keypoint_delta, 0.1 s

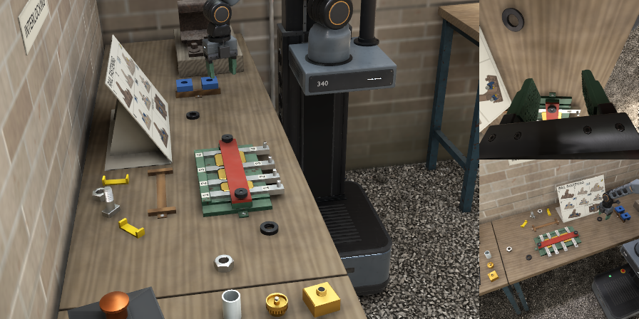R -88 703 1819, 1 100 0, 94 -1 35, 60. Base. Camera 874, -2 49 87, 100 4 0

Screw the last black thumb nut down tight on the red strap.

done
